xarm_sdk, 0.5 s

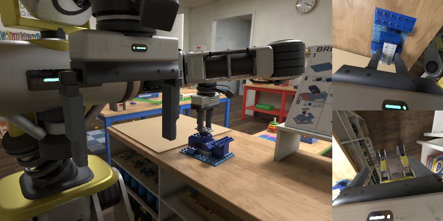R 278 20 1049, 0 0 -100, 0 -100 0, 110. L -6 489 902, 0 0 -100, 9 -100 0, 39. Base. Camera 497 -103 1144, -75 61 -23, 63 78 1
right.set_servo_cartesian([278.4, 19.5, 1049.0, -180.0, 0.0, 0.0])
right.set_gripper_position(850)
left.set_servo_cartesian([-6.4, 489.4, 901.7, -180.0, 0.0, 5.1])
left.set_gripper_position(300)
base.move(0.0, 0.0, 0.0)

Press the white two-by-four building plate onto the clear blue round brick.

right.set_servo_cartesian([278.4, 19.5, 1048.6, -180.0, 0.0, 0.0])
left.set_servo_cartesian([-6.9, 489.7, 920.1, -180.0, 0.0, 5.0])
base.move(-0.1, 0.0, 0.0)
